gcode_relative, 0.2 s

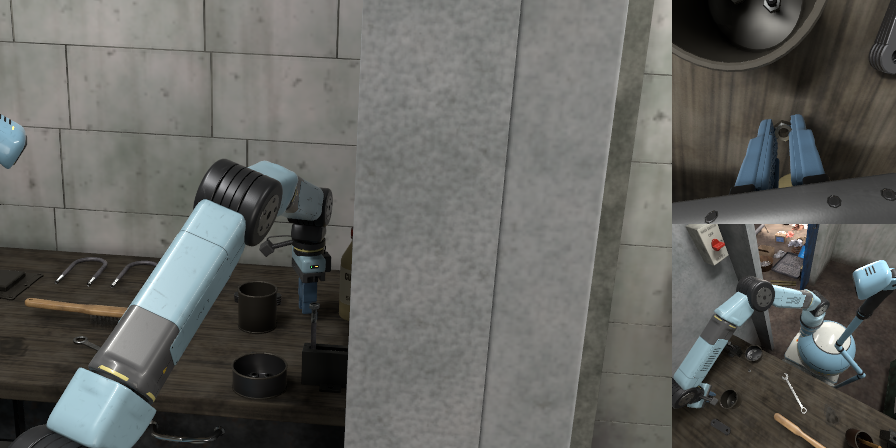R 399 778 36, 0 1 -100, -38 93 1, 16. Camera 617 -1080 887, -8 94 -34, 99 10 3

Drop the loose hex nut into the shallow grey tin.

G91 G1 X-6.3 Y-34.0 Z30.1 A0.0 B0.0 C0.0 S0.3
